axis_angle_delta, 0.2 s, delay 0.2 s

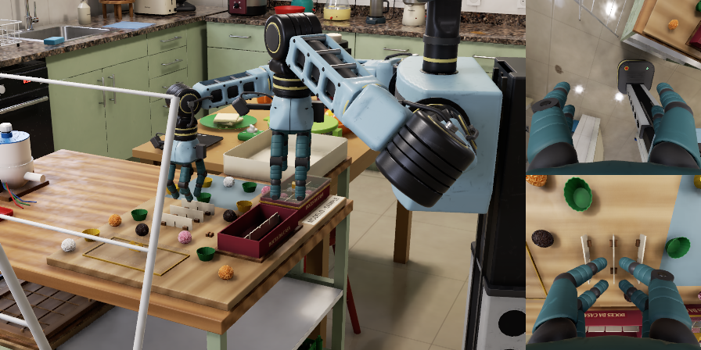R 581 -223 87, 0 0 -100, -35 -94 0, 15, tips 19 -16 131, 19 15 131, -19 16 131, -19 -15 131. L 302 279 313, 0 0 -100, 0 -100 0, 112, tips 19 66 131, 19 -66 131, -19 -66 131, -19 66 131. Base. Camera 223 1393 708, 10 -94 -33, -99 -11 0

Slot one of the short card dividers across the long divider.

right position: 0.1 -0.1 -2.9; gripper: 1.6; index: 0.0 0.0 0.0; middle: 0.0 0.0 0.0; ring: 0.0 0.0 0.0
left position: 0.0 0.0 0.0; rotation: 0.08 -0.99 0.08 0.1
base: 0.0 0.0 0.0
